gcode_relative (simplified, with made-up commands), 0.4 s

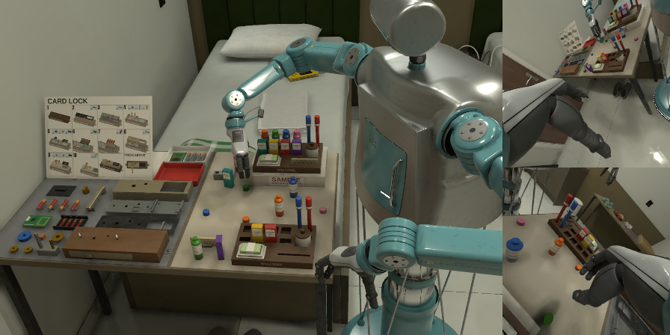R 394 -379 919, 0 0 -100, 29 96 0, 33, tips 15 23 125, 24 71 126, 6 71 126. L 376 305 1045, 0 0 -100, -47 88 -1, 96, tips 15 12 123, 21 -106 124, 4 -106 125. Base. Camera 728 971 1854, -21 -80 -55, -95 31 -9

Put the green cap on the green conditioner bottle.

T1 G91 G1 X-8.3 Y-45.9 Z-55.0 A-0.1 B0.2 C2.2 S33.2
